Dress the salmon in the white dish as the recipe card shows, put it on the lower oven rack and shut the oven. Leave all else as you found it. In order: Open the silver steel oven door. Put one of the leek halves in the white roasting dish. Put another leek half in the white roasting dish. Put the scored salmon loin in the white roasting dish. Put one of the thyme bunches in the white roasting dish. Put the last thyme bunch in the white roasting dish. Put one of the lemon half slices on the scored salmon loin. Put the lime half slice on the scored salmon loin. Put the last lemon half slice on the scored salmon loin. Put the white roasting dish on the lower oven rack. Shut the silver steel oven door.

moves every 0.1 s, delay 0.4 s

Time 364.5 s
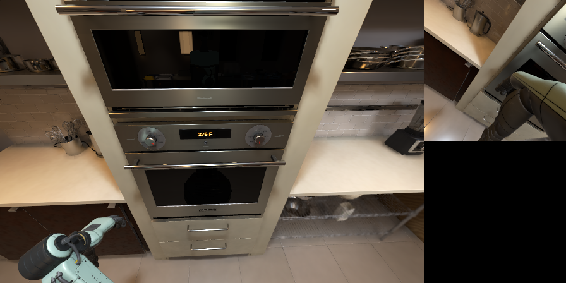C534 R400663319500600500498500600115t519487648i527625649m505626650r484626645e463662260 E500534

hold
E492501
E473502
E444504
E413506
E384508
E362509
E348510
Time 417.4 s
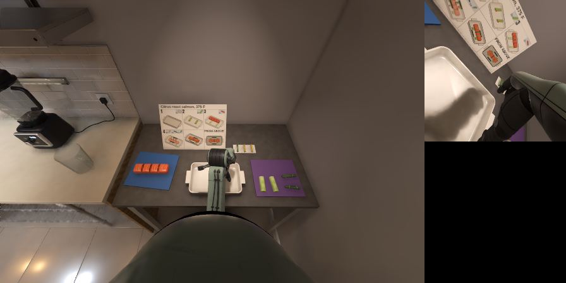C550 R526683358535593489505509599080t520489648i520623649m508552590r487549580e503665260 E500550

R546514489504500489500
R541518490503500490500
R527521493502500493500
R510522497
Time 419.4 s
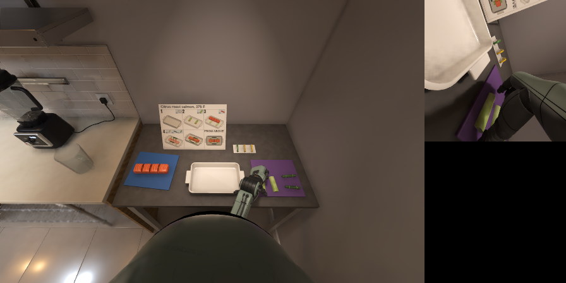C550 R574706350560580497507499600080t520489648i520623649m508552590r487549580e502666245 E500550

R500502500
R500503500
R500503500
R500503500
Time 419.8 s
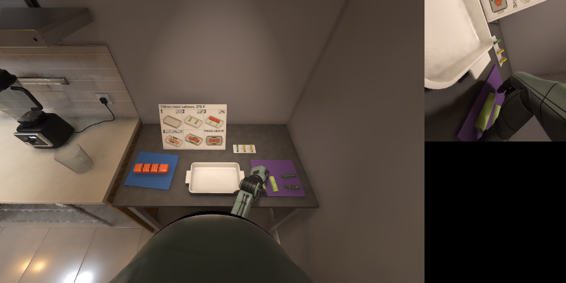C550 R574707350560580497507499600080t520489648i520623649m508552590r487549580e503666246 E500550

R500503500
R500503500
R500503500
R500503500
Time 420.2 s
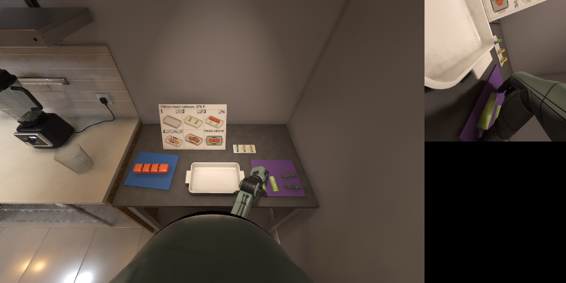C550 R574708350560580497507499600080t520489648i520623649m508552590r487549580e502666245 E500550

R500503500
R500504500
R500505500
R500505499
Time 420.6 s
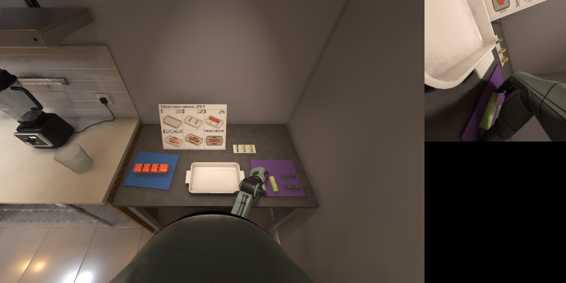C550 R574709350560580497507499600081t519489648i520623649m508552590r487549580e503666245 E500550

R501500499t503501501
Rt504502501
R501501500t504501500i501500500
Ri501500500
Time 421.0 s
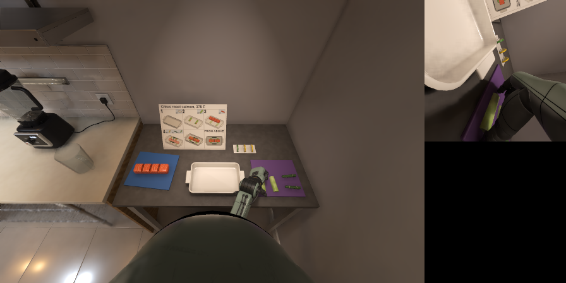C550 R574710351560580497507499600081t517488647i519623649m508552590r487549580e503666246 E500550

hold
Rt503502501
Rt504503501
Rt504505501
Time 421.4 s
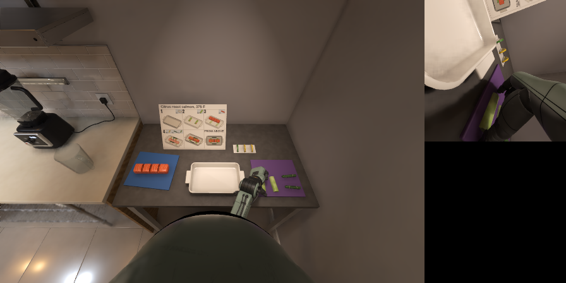C550 R574709351560580497507499600080t519488648i519623649m508552590r487549580e503666246 E500550

hold
Ri501503499
R500501500
R500500500
R500499500501500499500i500503499
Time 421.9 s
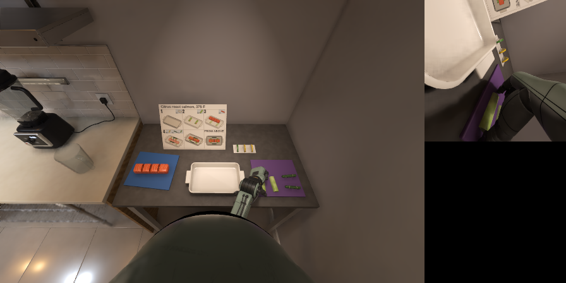C550 R574709351560580497506499600079t519489647i520622649m508552590r487549580e503666246 E500550

Rt503503501
Ri499502499
Rt502503501
hold
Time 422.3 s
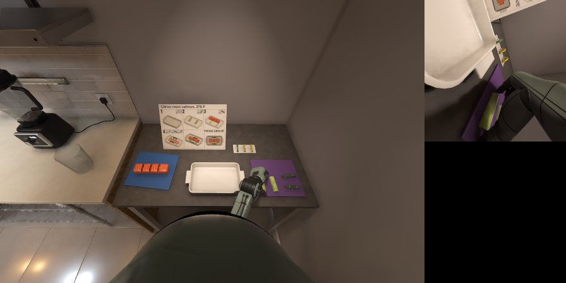C550 R574709350560580497507499600078t520490647i520622649m508552590r487549580e503666246 E500550

hold
Ri500503499
Rt500506502i500499500
Rt499504501i500497500
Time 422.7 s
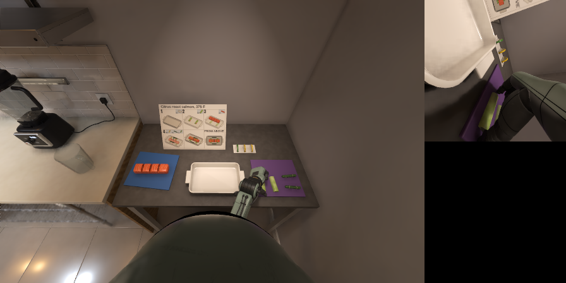C550 R574709350561579497506499600077t521491648i520620650m508552590r487549580e502666245 E500550

Ri500498500
Rt500502501
hold
Ri500504498
Rt500503500i500507498
Rt500508501i500503499m500500498r500500498
